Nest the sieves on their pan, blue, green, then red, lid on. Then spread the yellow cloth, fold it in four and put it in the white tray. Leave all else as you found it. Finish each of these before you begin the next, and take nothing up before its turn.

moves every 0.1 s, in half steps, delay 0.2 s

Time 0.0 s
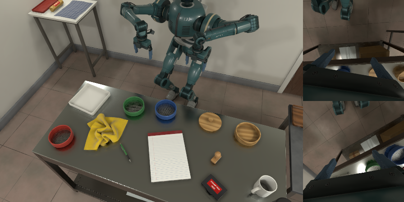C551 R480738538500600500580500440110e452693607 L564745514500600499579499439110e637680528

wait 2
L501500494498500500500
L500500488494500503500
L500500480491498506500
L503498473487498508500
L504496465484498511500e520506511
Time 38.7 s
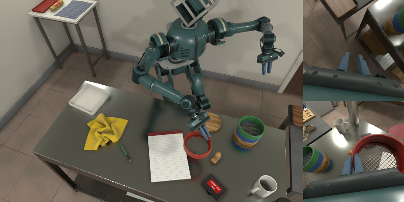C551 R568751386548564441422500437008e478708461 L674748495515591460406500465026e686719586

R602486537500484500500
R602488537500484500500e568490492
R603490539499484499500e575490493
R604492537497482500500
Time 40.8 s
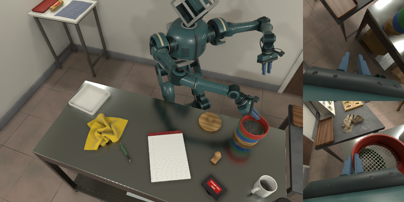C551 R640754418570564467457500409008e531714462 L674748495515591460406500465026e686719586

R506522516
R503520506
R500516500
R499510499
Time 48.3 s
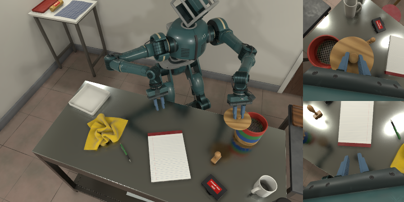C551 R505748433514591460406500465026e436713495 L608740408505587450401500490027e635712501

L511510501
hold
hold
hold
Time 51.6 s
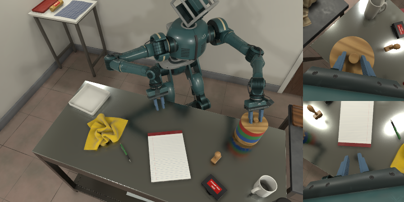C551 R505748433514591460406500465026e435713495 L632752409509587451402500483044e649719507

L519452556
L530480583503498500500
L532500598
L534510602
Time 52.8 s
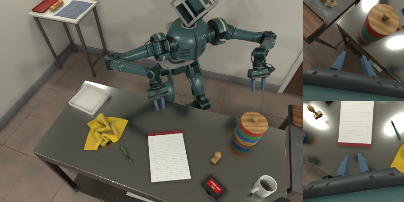C551 R505748433515591461406500465026e435713495 L649745462509587452402500482047e682721545

L529510588
L520510563
L510506529503500500500
hold
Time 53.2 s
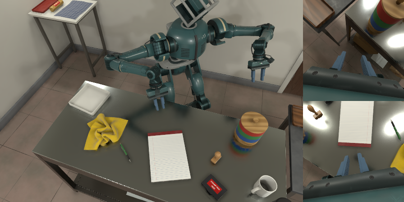C551 R505748433515591460406500465026e435713495 L656748482509588453402500482047e687721568

L499500499
hold
B499499496
B497495484
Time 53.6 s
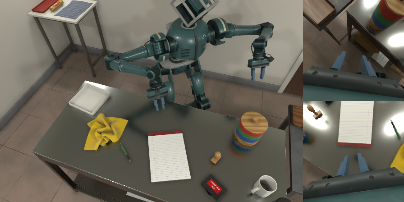C551 R505748433514591460406500465026e435713495 L656748484509588454402500482047e687721571

B494490468
B491485454
B488482442
B487480435
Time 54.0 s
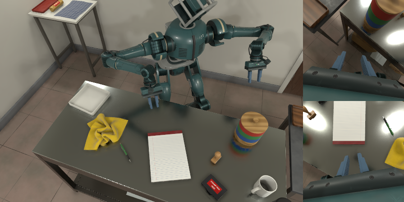C551 R493748437512591460404500471026e430713501 L647748477506588453401500488047e685721565

B486480432
B487480435
B489482442
B491486453
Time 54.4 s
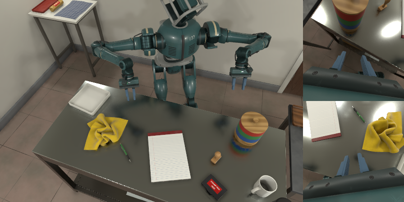C551 R459749454504591458400500491026e410713528 L617748463496588453400500508047e673721543

B493490467
B496495482
B499497490
B500495484
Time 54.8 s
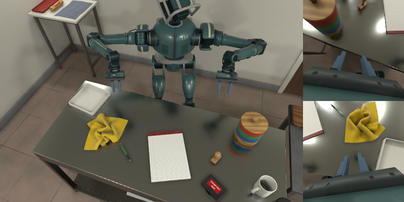C551 R438748469498591458400500504026e399713552 L597748457491588454402500521047e661721527

B499488468
B497482452
B496478440
B496476434
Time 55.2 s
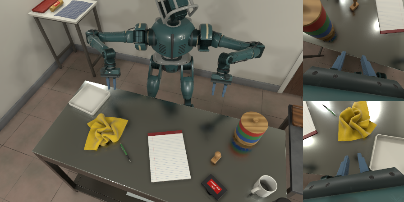C551 R428748476495591458401499511026e395713560 L586748453487588455404500528047e655720520

B496476432
B496477435
B496480443
B497483453
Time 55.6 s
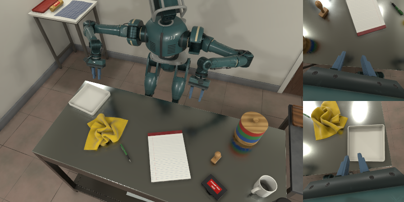C551 R400749501487591460405500530026e385713590 L550748448478588458411500547047e632721500

B498489467
B499495484
hold
hold
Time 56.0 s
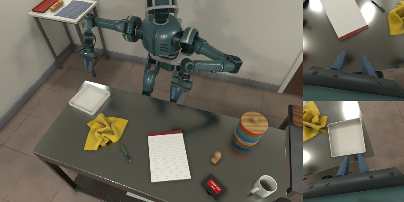C551 R386749520482591462409500542026e382713613 L528748448474588461418501557047e613721488

hold
hold
hold
E488501
E462502
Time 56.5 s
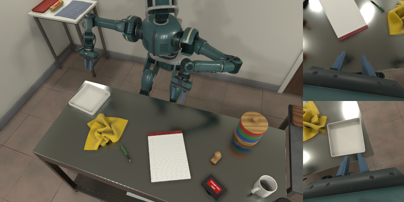C551 R386748520482591462409500542026e382713614 L528748448473588461418500557047e613720488

E428504
E401505
E388506
E394506
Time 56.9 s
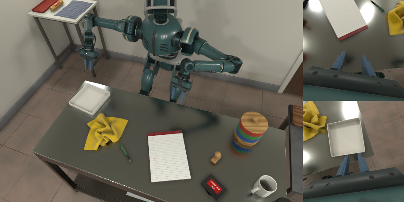C551 R386748520482591462409500542026e382713614 L528748448473588461418500557047e613721488

E419505
hold
hold
hold
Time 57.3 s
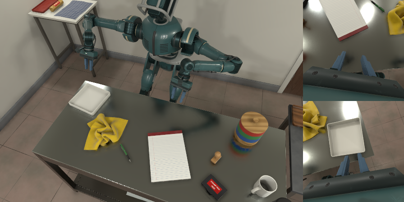C551 R386748520482591462409500542026e382713614 L528748448473588461418500557047e613721488

hold
hold
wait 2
R502512464498490501520 L465512496502498499500
R504524426497482500500 L428524492503498498500
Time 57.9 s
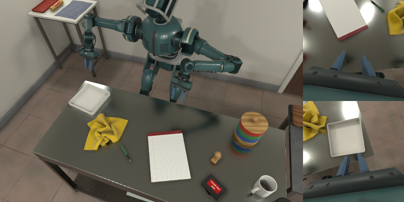C551 R386748520482591462409500542026e382713614 L528748448473588461418500557047e613721488

R501532406497478500500 L409534489503498498500
R504532402496474501500 L405534491503498498500
R505532400496474501500 L404532493503498498500
R504532399496474501500e502482413 L401534489503496498500
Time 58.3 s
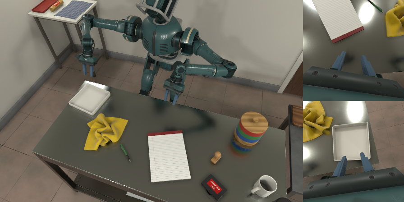C551 R387753507486590459405500532045e380709603 L515753447475589463417500556047e601722479

R504532399496474501500 L403534491503496498500
R504530399496474501500 L404532493503498498500
R504532399496474501500 L403532491503498498500
R504532399496474501500 L404534490503498498500
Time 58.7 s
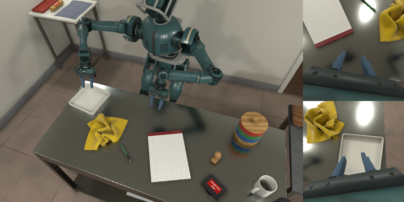C551 R388760485495589455401501512046e381706584 L494760445478591465416500554047e580725470

R504530399496474501500 L401534489503498498500
R505530400496474501500 L403532488502496499500
R504530402494474502500 L403532491502496499500
R504530402494476502500 L405532491504498499500
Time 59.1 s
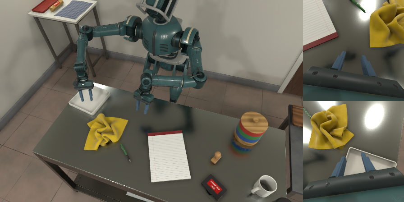C551 R390767463504588454400501493046e385710564 L473767442480593468415500553047e557728467

R503526414496478501500 L418526492
R503522429496482501500 L434522490502498499500
R503514456496488501500 L458512493
R502506482 L480504497
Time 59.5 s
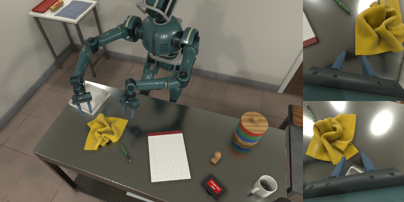C551 R391773443513587453403501474046e397719543 L452774440482594470414500551047e536730471

R499500496
hold
hold
hold
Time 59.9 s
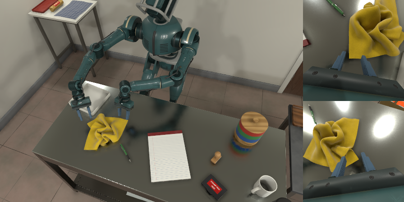C551 R391775437516586452405500469046e404722535 L447776440483594471414500550047e528729474

hold
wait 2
L503500498
hold
hold
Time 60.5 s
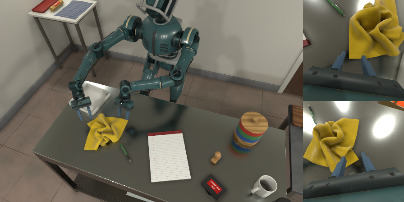C551 R391775437515586452405500469046e404722536 L447776439483594470414500550047e529730474

hold
R509524506500500500488 L491524504500500500487
R518548512 L481548508
R515556511 L483554507
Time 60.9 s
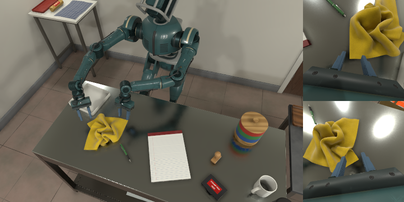C551 R391776437515586452405500470046e404722536 L447776439483594470414500550047e529730474

R509546506 L491548504
R506542501 L498542501
R503538500500500500489 L498538501501500502489
R500524500 L498524501
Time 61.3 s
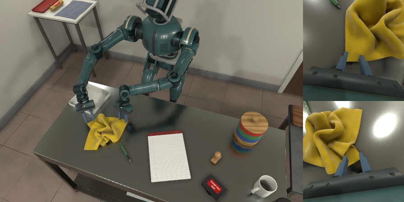C551 R394787439515586452405500470034e402726538 L444788440483594470414500550034e526734476

R499508498500500500486 L503516500499500498490
R499508498 L504518499500500497490
R500508500503500500493 L504518499500500497492
R500508500503500500494 L504518499502500499493
